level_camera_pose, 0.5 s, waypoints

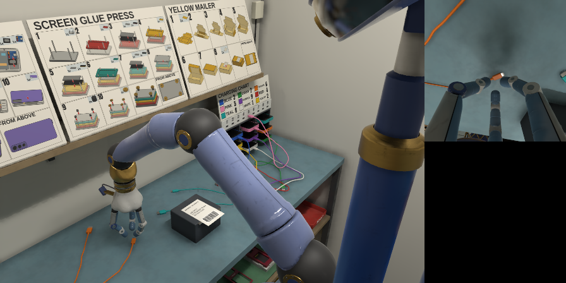R -245 711 822, 1 100 -4, 84 2 55, 20, tips 0 -18 147, 16 9 146, -15 9 147. Base. Camera 759, 0 45 89, 100 0 0
R439678455501600496584502555020t500500500i500500500m500500500 B500500500

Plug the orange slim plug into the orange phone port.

R439685456500600496587502550021i499500500m500500499
